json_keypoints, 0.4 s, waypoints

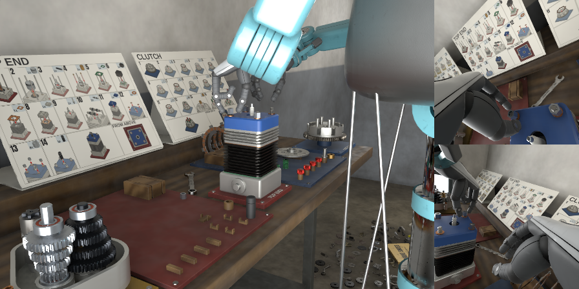R 515 -30 211, -32 39 -86, 52 84 19, 21, tips 15 29 125, 21 65 125, 4 65 125. L 431 156 205, 0 -1 -100, -62 -79 0, 12, tips 15 -28 124, 15 -66 125, 6 -43 74. Base. Camera -311 704 340, 80 -55 -23, -57 -82 -1
{"right": {"points": [554.0, -76.4, 314.0, 504.6, -46.6, 206.8, 525.7, -12.4, 214.4], "thumb": [15.0, 28.7, 124.6], "index": [20.8, 64.7, 125.0], "middle": [4.2, 64.6, 125.0]}, "left": {"points": [430.8, 156.7, 325.0, 421.1, 143.3, 205.0, 440.9, 168.5, 204.9], "thumb": [15.2, -27.5, 124.1], "index": [15.0, -66.2, 125.3], "middle": [6.3, -43.1, 74.0]}, "base": [0.0, 0.0, 0.000]}

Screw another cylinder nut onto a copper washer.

{"right": {"points": [553.9, -75.8, 314.1, 505.0, -46.1, 206.6, 526.0, -12.1, 214.2], "thumb": [15.5, 29.3, 124.3], "index": [20.8, 64.7, 124.9], "middle": [4.2, 64.8, 125.1]}, "left": {"points": [430.8, 156.7, 325.0, 424.2, 146.9, 205.0, 437.8, 164.9, 204.9], "thumb": [15.3, -34.2, 124.1], "index": [16.2, -57.9, 125.4], "middle": [6.2, -43.3, 73.8]}, "base": [-0.4, 0.1, 0.000]}
